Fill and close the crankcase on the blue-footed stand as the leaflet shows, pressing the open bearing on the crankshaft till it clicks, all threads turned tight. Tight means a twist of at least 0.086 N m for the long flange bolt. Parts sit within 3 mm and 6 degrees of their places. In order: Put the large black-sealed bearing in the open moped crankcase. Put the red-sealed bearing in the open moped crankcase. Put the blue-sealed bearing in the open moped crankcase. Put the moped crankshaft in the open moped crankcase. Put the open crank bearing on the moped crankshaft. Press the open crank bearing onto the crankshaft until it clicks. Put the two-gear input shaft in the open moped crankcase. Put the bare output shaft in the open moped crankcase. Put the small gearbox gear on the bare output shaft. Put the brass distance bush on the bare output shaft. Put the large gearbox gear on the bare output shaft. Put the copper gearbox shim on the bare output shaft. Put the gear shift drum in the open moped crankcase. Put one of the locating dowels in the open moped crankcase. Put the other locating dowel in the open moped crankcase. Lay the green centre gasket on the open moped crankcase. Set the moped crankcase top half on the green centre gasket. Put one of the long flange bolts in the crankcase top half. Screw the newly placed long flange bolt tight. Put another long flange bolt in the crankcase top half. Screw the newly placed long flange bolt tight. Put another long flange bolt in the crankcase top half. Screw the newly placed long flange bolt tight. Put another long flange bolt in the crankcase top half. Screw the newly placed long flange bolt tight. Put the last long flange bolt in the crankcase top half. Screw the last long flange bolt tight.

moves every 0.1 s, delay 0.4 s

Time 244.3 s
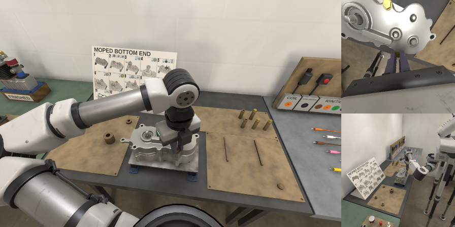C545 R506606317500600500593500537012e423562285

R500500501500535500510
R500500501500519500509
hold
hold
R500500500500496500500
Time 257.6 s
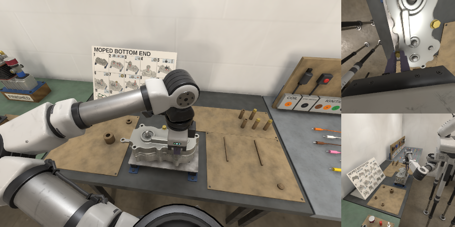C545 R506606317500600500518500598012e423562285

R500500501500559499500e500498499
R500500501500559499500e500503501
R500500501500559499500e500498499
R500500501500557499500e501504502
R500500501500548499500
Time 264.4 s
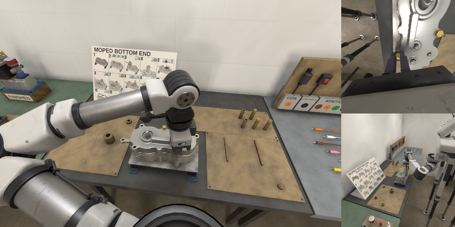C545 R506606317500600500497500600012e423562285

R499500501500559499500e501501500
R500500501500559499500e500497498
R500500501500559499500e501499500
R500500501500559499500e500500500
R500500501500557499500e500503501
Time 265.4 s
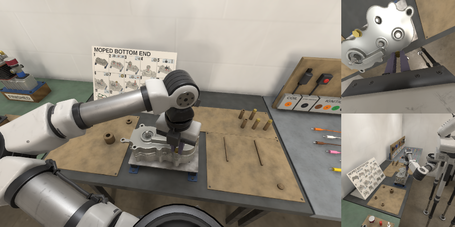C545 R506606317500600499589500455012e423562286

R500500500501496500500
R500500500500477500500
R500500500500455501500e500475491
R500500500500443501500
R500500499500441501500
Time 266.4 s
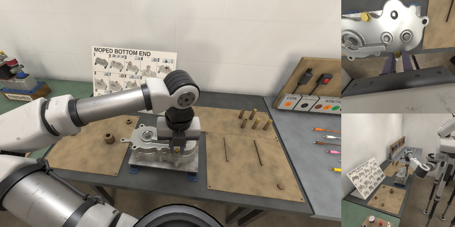C545 R506606317499600499599501512021e423556283

R500500500500441501500e500499500
R500500500500441500500e501501500
R500499500500441500500e499501499
R500499500500441501500e500498499
R500500500500441501500e500501501
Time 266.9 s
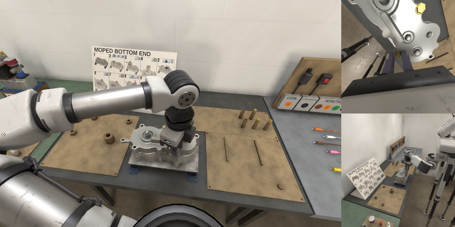C545 R506606317500600499540501592021e425547279

R500501500500441501500e500499499
R500500500500441501500e500499500
R500500500500441501500e500500500
R500500500500441501500e500498499
R500500500500441501500e499501500
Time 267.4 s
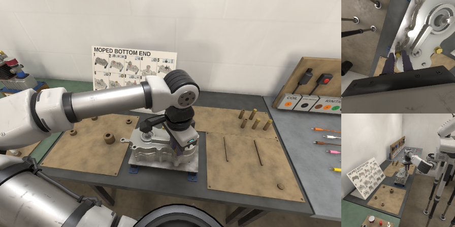C545 R506606317500600499440500580021e425547279

R500500500500441501500e500498499
R500500500501441501500e499500499
R500500500501441501500e499504501
R500500500500441501500e499502501
R500500500500443500500e500502501
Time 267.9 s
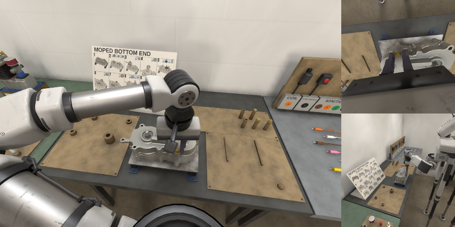C545 R506606317500600499401500489021e425546278

R500500500500452500500
R500500500500464500500e502490495
R500500500500480501500
R500500500500493500500
R500500500
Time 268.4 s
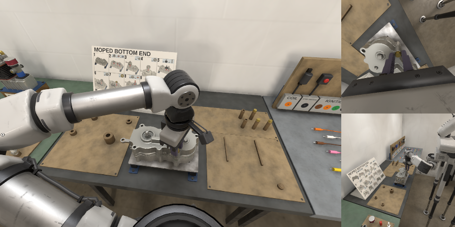C545 R506606317500600500458500409021e425547278

R500500500500500500479
hold
hold
hold
hold
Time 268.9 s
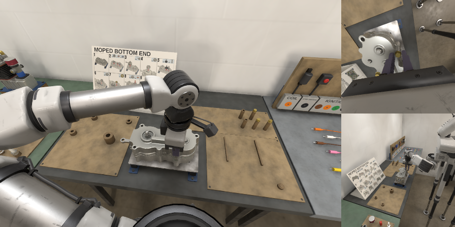C545 R506606317500600500481500402021e425544277

hold
R500500500500523500500
R500500500500546499500
R500500500500558499500e494534514
R500500500500558499500
R500500500500558499500
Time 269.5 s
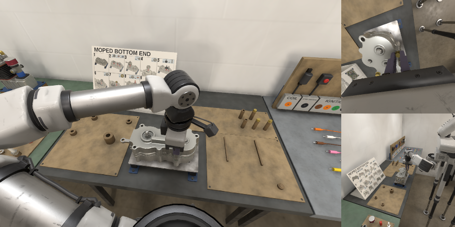C545 R506606317500600500480500402012e425544277

R500500500500558499500
R500500500500559499500e500517507
R500500500500559499500e500511504
R500500500500558499500e500499499
R500500500500558499500e500502500
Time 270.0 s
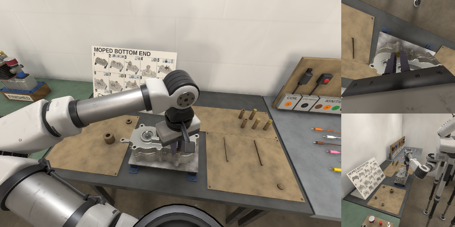C545 R506606317500600500406500465012e423558283

R500500500500558499500e500499499
R500500500500558499500e500502500
R500500500500558499500e500497498
R500500500500558499500e500502500
R499500500500558499500e501500499
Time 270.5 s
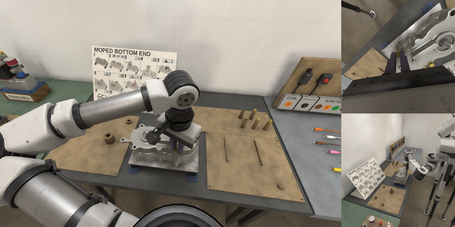C545 R506606318500600500422500563012e423562285

R499500500500559499500e501504501
R499500500500559500500e501501501
R500500501500558500500e500497500
R500500501500558499500e500499499
R500500501500558499500e501499500
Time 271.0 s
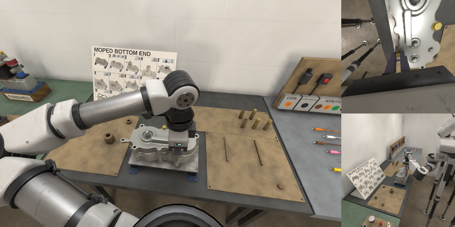C545 R506606317500600500513500599012e423562285

R500500501500558499500e500503501
R500500501500558500500e499501501
R500500501500558499500e500501500
R500500501500557499500e500496498
R500500501500548499500e500498499
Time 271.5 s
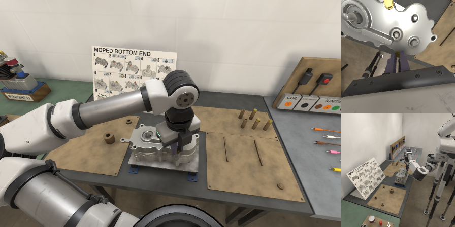C545 R506607317500600500592500539012e423563285

R500500501500537500500
R500500500500521500500
hold
R500500500501502500500
hold
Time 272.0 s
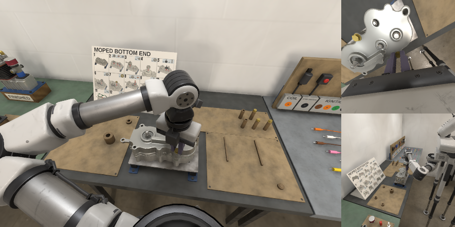C545 R506607318500600499587500451013e423562285

R499500500500501500500
hold
hold
R499500500500500500510
hold
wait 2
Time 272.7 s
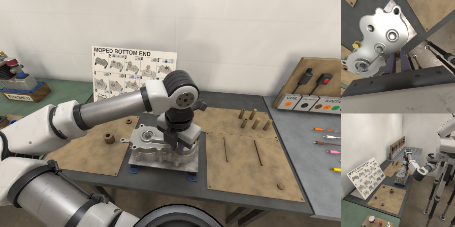C545 R506607318500600500580500440013e423564286

R500500500
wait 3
R500499500500481500500
R500498500500461501500
R500498500500451501500e501472489
R500498500500451500500
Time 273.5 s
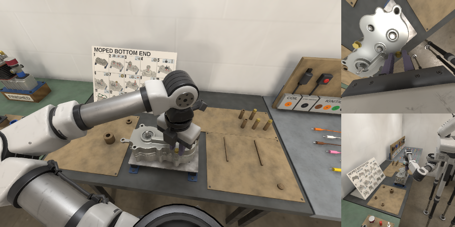C545 R506607318500600500580500440023e423564286

R500498500500450500500
R500498500500451500500
R500498500500456500500
R500497500500463500500e502486493
R500489500500473500500e500497499
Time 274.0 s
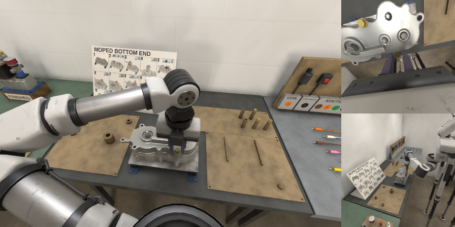C545 R506606318500600500600500496023e423555282

R500481500500482500504e501498500
R504478502500488500500e505492503
R509480505500489500500e509494512
R520487512500486501500e515495528
R531496518500482500500e523499542
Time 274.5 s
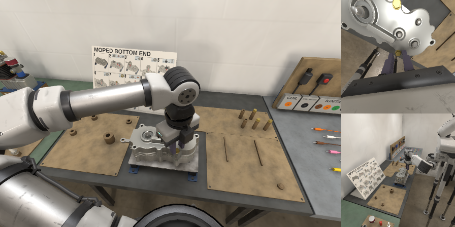C545 R506604318500600500578500563023e425546278

R541503522500479500500e530501551
R546506525500477500500e535505554
R547508526500475500500e539503550
R547509526501475500500e541508547
R548509526501475500500e543504541
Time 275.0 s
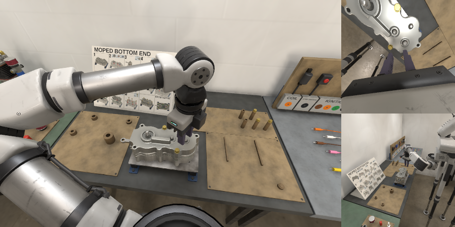C545 R514595322500600500559500580027e431544288

R548509526500475500500e545500535
R547508527501475500500e545507533
R548508526501475500500e545510531
R548509526501475500500
R548508527501475500500
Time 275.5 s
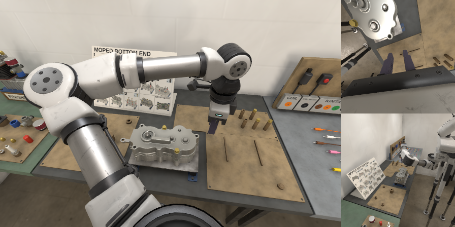C545 R538599335500600499520501598027e450546314

R548508527501475499500
R547508527501475499500
R547509527501475500500
R548509527501475500500
R547510527501475500500
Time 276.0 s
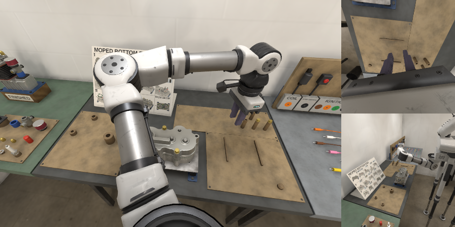C545 R562604349499600499476501597027e475548328

R544512525501476499500
R533516519501480499500
R521519513501485500500
R509517507501491500500
R504511503
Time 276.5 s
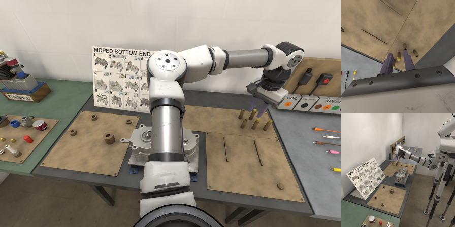C545 R586608362499600499436500577027e501550334

R500506501
hold
R500500500
hold
hold
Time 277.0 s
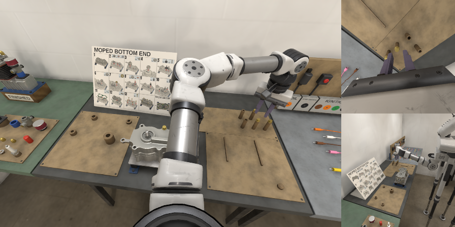C545 R596616368500600500420500560027e513555335

hold
R501506499
R501513497
R501517497
R501515498
R501512500
R500508500
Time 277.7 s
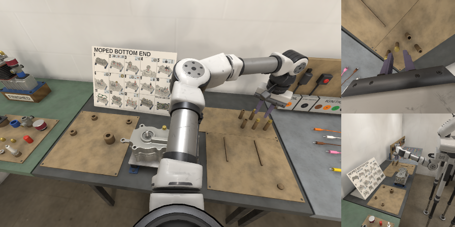C545 R597617368500600500420500561027e513555335

hold
R500501500
hold
R500500500500500500473
hold
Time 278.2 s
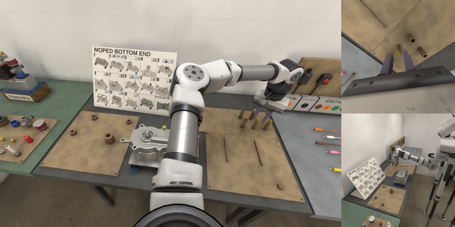C545 R597624367500600500420500561027e513558336

hold
hold
hold
hold
hold
hold
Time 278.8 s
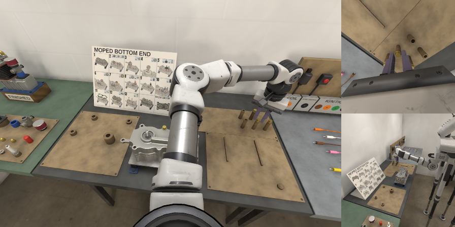C545 R597624367500600500420500561013e513558336

R500489500500494500500
R500477500500489500500
R500468500500486500500
R500468500500486500500
R500469500500486500500
R496471500500486500500
R486475498500486500500
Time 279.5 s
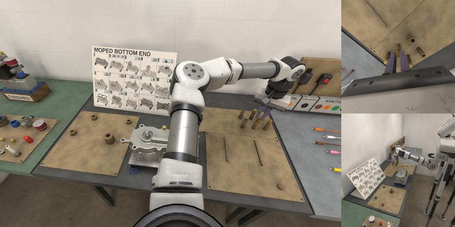C545 R597620367500600500416500554012e513556335

R474479496500484500500
R461485493500480500500e459495499
R451488491500477500500e449501499
R445492490499475500500e444505497
R444491490499474501500e446500492
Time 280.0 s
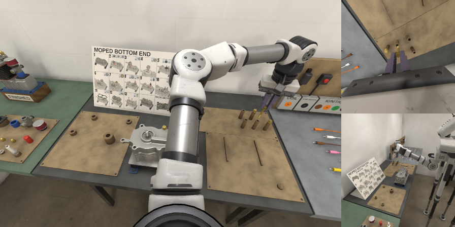C545 R595605367500600500405500532012e511548333

R445492490499474501500
R445492490499475501500e449498484
R445492489500475500500e449505483
R444493490500475500500e450503479
R444492490499475501500e453495474
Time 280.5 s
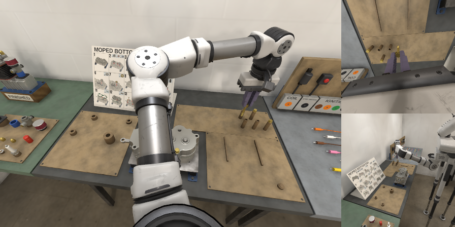C545 R574599363501600500400501496012e486546331

R445492490499475501500e456492470
R445492490500474500500
R445493491500474500500
R445492490499475500500
R446492490499475500500
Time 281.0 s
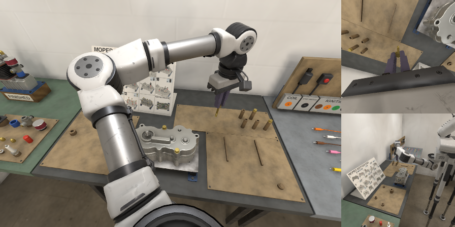C545 R542594357500600500414501449012e460545320

R445492490499475501500
R445492490499475501500e472497458
R446492491500475501500
R446492491500475500500
R447493491500475500500
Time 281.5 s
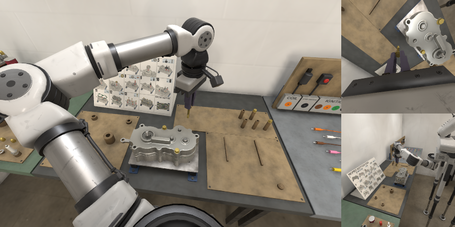C545 R514590352501600500445501416012e440542300

R450497491500477500500
R462505493500481501500
R475512495499486501500
R489514498499492500500
R496511500500497500500
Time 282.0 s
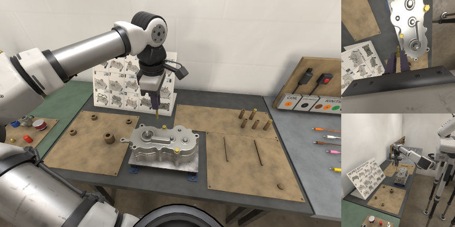C545 R486586346501600500487500401012e428540278

hold
hold
hold
hold
hold
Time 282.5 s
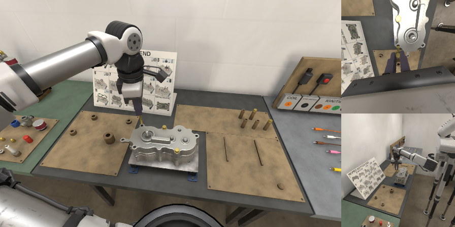C545 R474591344500600500509500400012e424541269

R500503500500499500500
R500506500500499499500e497507501
R500509500
R500510500
hold
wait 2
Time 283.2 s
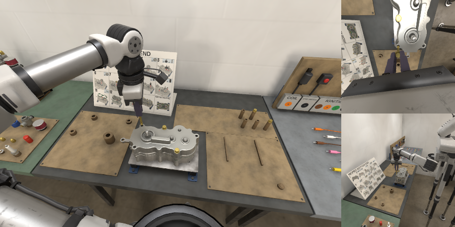C545 R474592344500600500510500400012e424542269

R500505500
R500511500
R500517500
R500519500
R500519499
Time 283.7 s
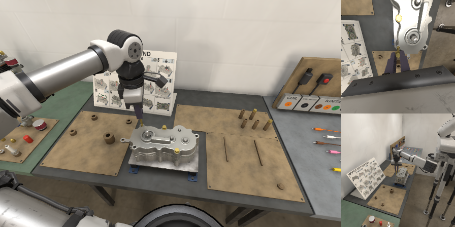C545 R474595344501600500510500400012e423543270

R500516499
R500510500
R500505500
R501503500
hold
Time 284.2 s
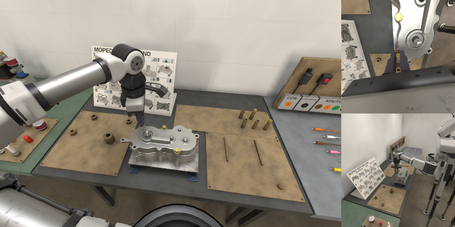C545 R474604344501600500510500400012e422546270

hold
R501503500500523500500
R501503500500545500500
R501503500500556499500
R501503500500557499500e495523506
R501503500501558499500
R501502500501558499500
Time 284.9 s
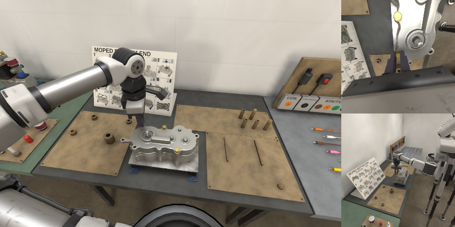C545 R474605344501600500500500400012e421548271

R501502500501557499500
R501502500500557499500
R501502500500558499500e499505501
R501502500500558499500
R501502500501557499500
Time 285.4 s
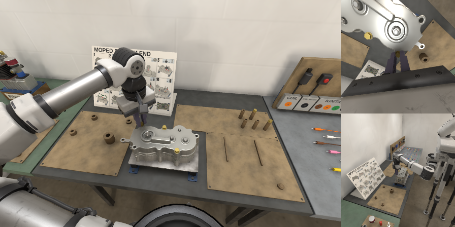C545 R474605344500600500416500446012e419558273

R501502500500557499500e500499499
R501502500500558499500
R500501500500558499500e499504500
R500501500500557499500e500498499
R500501500501557499500e500497498
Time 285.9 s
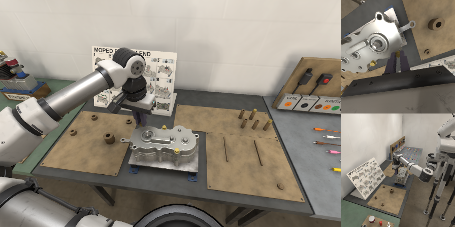C545 R474605344500600500409500542012e419563274

R500501500501557499500
R500501500500557499500e500498499
R500501500500557500500
R500501500501557500500e500505502
R500501500501557500500e500499499
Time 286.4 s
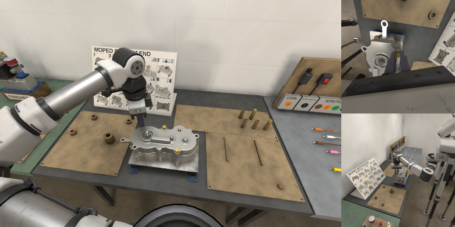C545 R474605344500600500477500597012e419561274

R500501500501557499500e501496499
R500500501500557500500
R500500501500555500500e500499500
R500500501501546499500e500495497
R500500500501534499510
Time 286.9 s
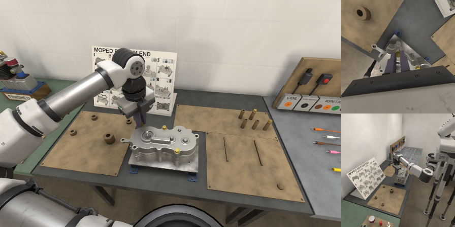C545 R474605344501600500577500564012e419562274

R500500501500519500509
R500500500500507500500
hold
R500500500500496500500
R500500500500477500500
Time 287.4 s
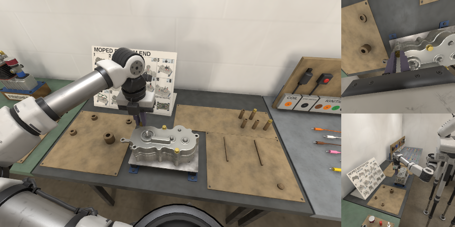C545 R474605344501600500599499484012e419561274

R500500500500455500500
R499500500499443500500
R500500500499441500500
R500500500499441501500
R500500500500441501500
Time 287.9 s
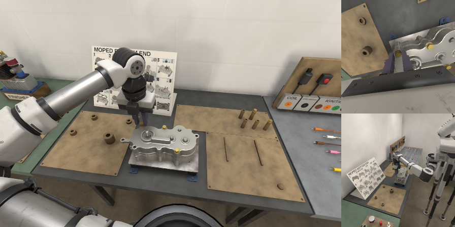C545 R474605344501600500599499489021e419561274

R500500500500441500500
R500500500500441500500e503487496
R500500500499441500500e501494498
R500500500499441500500e501496499
R500500500499441500500e500501500
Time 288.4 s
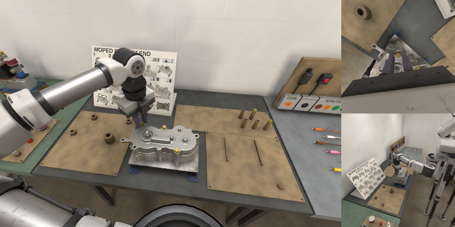C545 R474605344500600500561500580021e421552271

R500500500500441501500
R500500500500441501500e500501500
R500499500499441501500e500500501
R500500500499441500500e497507501
R500500500500441500500e500499499
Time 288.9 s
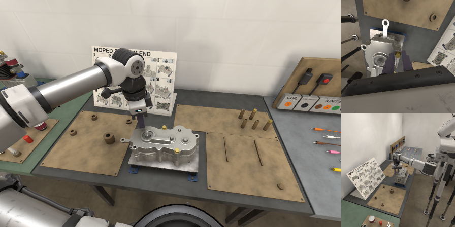C545 R474605344501600500461501592021e421548270

R500500500500441500500e500500499
R500500500499441501500e501498501
R500500500499441501500e499503501
R500500500500441501500e499501499
R500500500500441500500e501497498
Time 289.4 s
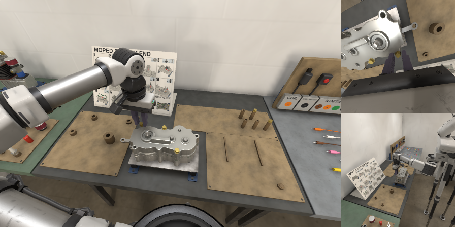C545 R474605344501600500401501513021e421548270

R500500500499441500500e500500500
R500500500499441500500e500500501
R500500500499443501500e499504502
R500500500500452501500
R500500500500464500500
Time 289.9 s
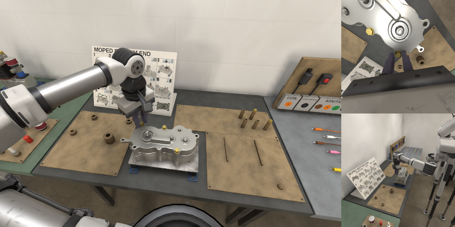C545 R474605344501600500439501421021e422547270

R500500500500480500500e501496499
hold
hold
R500500500500500500479
hold
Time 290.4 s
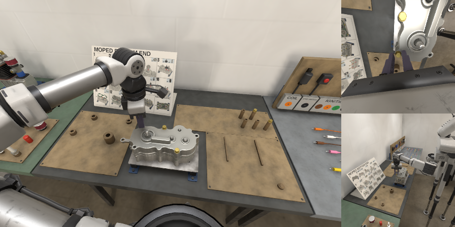C545 R474605344501600500523500403021e422546270

hold
hold
hold
hold
hold
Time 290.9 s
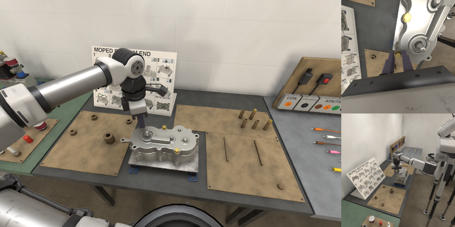C545 R474605344501600500530500405018e422547270

hold
R500500500500524500500
R500500500500547500500
R500500500501558500500
R500500500501558499500
R500500500501559499500
R500500500501559499500
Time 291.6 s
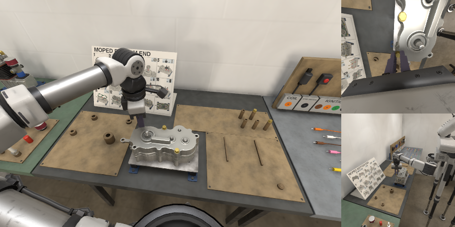C545 R474605344501600500509500400012e421548270

R500500500501559500500e497522506
R500499500501559500500
R500500500500559499500e500504502
R500500500500559499500
R500500500501559499500e500504501
